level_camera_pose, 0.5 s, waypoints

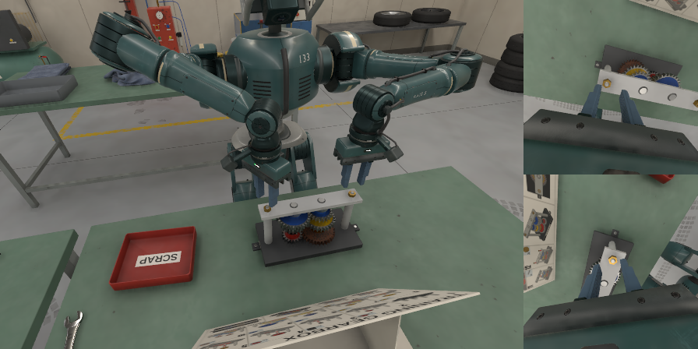R -4 446 472, 0 100 0, -67 0 74, 34. L 216 444 521, -2 100 0, -98 -2 -21, 34. Base. Camera 1443, -2 62 78, 100 3 0
R499611368500600500433500574034 L554611380498600500402498479034 B500500500

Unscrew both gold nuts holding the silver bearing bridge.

R499621370500600500435500576034 L556621381499600500402499482034
